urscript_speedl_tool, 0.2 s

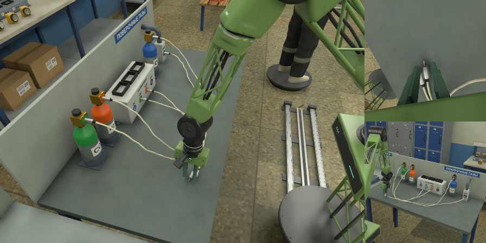R 27 781 518, -6 99 -16, -94 0 35, 25. Base. Camera 797, 0 69 72, 100 0 0

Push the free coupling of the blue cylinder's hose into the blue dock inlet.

speedl(in_tool([0.000, 0.008, 0.025, 0.00, 0.00, 0.00]), a=5)
rq_move(193)
set_base([0.000, 0.000, 0.00])
